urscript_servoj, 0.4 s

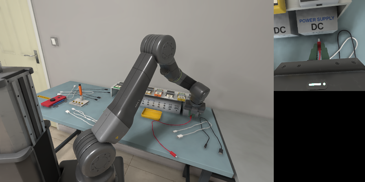R joints -30 45 70 16 47 -42, 618 308 39, 17 34 -92, 89 -45 0, 10. Torso joints 339. Base. Camera 144 -355 505, 15 91 -40, 99 -14 5
servoj([-0.5295, 0.7795, 1.2286, 0.2874, 0.8165, -0.7346])
rq_move(233)
set_torso([0.339])
set_base([0.000, 0.000, 0.0000])

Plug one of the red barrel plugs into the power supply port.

rq_move(255)
set_base([0.000, 0.000, 0.0001])
